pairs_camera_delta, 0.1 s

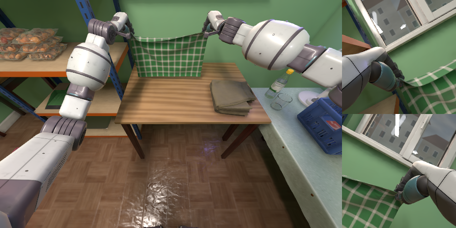R 203 -487 723, -14 -10 99, -4 -99 -10, 0, tips 20 51 153, 30 63 155, 5 61 154. L -242 -488 732, 13 -9 99, -4 99 10, 0, tips 20 -49 153, 31 -63 155, 4 -58 153. Base. Head 0 52. Camera 1385, 0 -62 -78

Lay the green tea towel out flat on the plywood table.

R: position x=+0 y=+0 z=+0 rotation rx=+0.0 ry=+0.1 rz=+0.0 thumb thumb_x=+6 thumb_y=+37 thumb_z=-18 index index_x=-3 index_y=-27 index_z=-12 middle middle_x=+2 middle_y=-10 middle_z=-6 | L: position x=+0 y=+0 z=+0 thumb thumb_x=+6 thumb_y=-37 thumb_z=-17 index index_x=-3 index_y=+26 index_z=-13 middle middle_x=+2 middle_y=+9 middle_z=-5 | base forward=+0 left=+0 turn_left=+0.0
